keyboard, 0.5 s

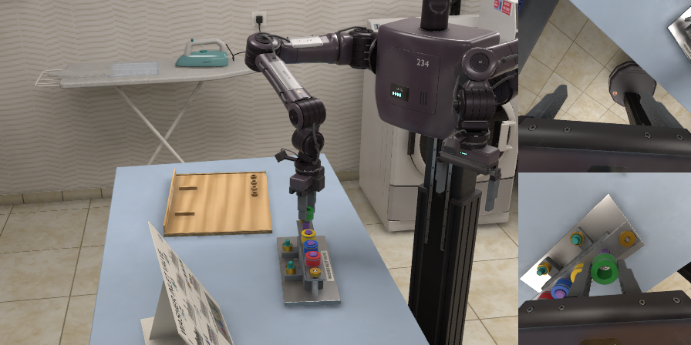R 114 868 1635, 0 100 0, 54 0 84, 37. L 432 665 1315, 0 100 0, -67 0 74, 110. Base. Camera 1861, -1 42 91, 100 2 0

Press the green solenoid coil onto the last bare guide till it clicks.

R> a1 f25 x9
